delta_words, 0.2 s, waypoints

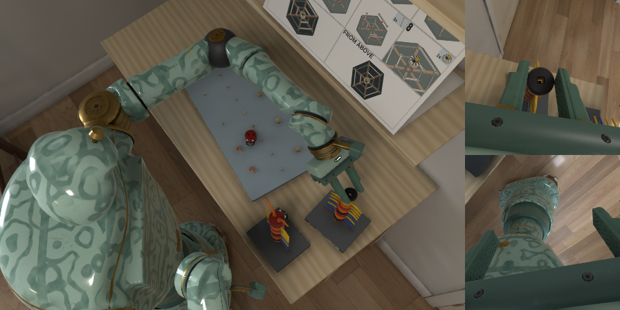R -125 894 71, 0 100 0, 10 0 -99, 110. L 167 916 281, 44 70 -56, -78 -1 -62, 31. Base. Camera 1187, -10 92 39, 99 11 0

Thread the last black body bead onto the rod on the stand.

L right 1 down 9 close 10 B500500500
